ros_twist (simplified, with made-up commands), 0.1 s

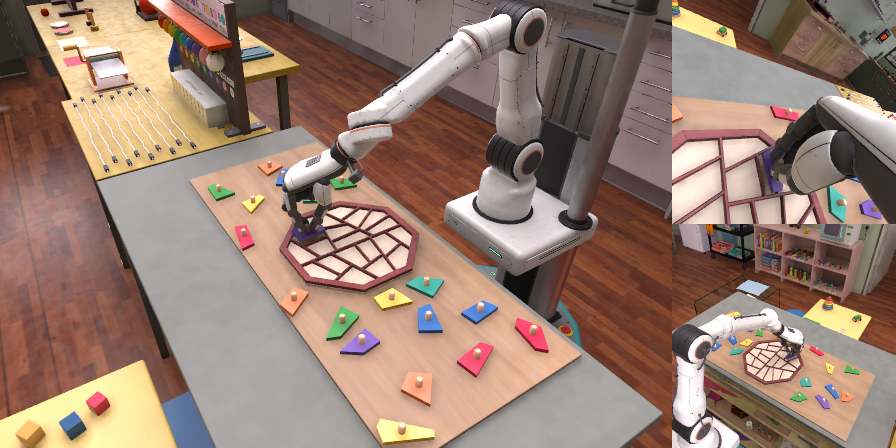R 655 -80 63, 1 -3 -100, 77 -64 3, 2, tips 21 53 177, 34 76 179, 9 76 178, -14 59 86, -30 57 78. Base. Camera 1097 796 797, -41 -69 -60, -85 52 -1

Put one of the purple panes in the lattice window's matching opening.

twist: {linear: {x: -0.001, y: -0.001, z: -0.019}, angular: {x: 0.05, y: -0.10, z: -0.09}}
gripper: {position: 0.000}
thumb: {thumb_x: 0.000, thumb_y: 0.000, thumb_z: 0.000}
index: {index_x: 0.000, index_y: 0.000, index_z: 0.000}
middle: {middle_x: 0.000, middle_y: 0.000, middle_z: 0.000}
ring: {ring_x: 0.000, ring_y: 0.000, ring_z: 0.000}
little: {little_x: 0.000, little_y: 0.000, little_z: 0.000}
cmd_vel: {linear: {x: 0.000, y: 0.000}, angular: {z: 0.00}}
